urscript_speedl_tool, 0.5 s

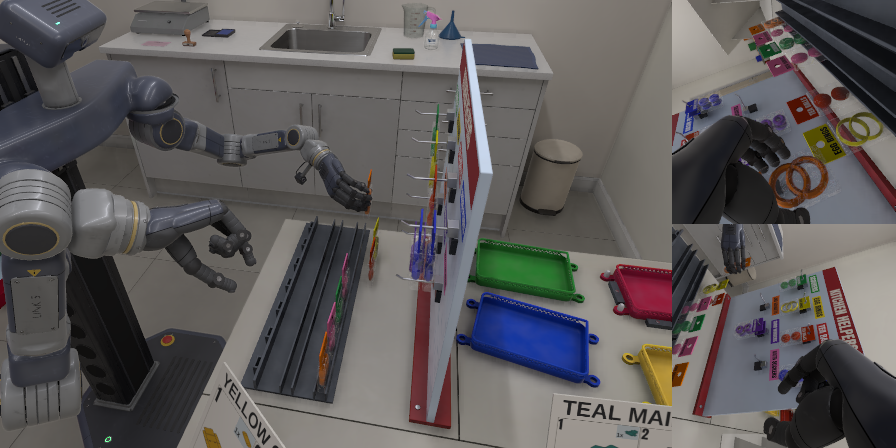R -130 405 439, 59 80 -11, 47 -23 86, 16, tips 15 25 125, 15 68 126, 7 44 74, -10 41 66, -21 39 60. L 71 630 943, 91 38 -17, 18 -1 98, 53, tips 15 -11 124, 21 -79 125, 4 -79 125, -12 -78 122, -27 -77 109. Base. Camera 788, 0 60 80, 100 0 0

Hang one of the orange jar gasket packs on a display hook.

speedl(in_tool([0.000, -0.001, 0.000, 0.00, 0.00, 0.00]), a=5) # right
rq_move(213) # right
set_thumb([0.000, 0.000, 0.000]) # right
set_index([0.000, 0.000, 0.000]) # right
set_middle([0.000, 0.000, 0.000]) # right
set_ring([0.000, 0.000, 0.000]) # right
set_little([0.000, 0.000, 0.000]) # right
speedl(in_tool([-0.082, -0.129, 0.102, 0.01, 0.00, 0.00]), a=5) # left
rq_move(121) # left
set_thumb([0.000, 0.002, 0.000]) # left
set_index([0.000, -0.002, 0.002]) # left
set_middle([0.000, 0.000, 0.000]) # left
set_ring([0.000, 0.000, 0.000]) # left
set_little([0.000, 0.000, 0.000]) # left
set_base([0.000, 0.000, 0.000])
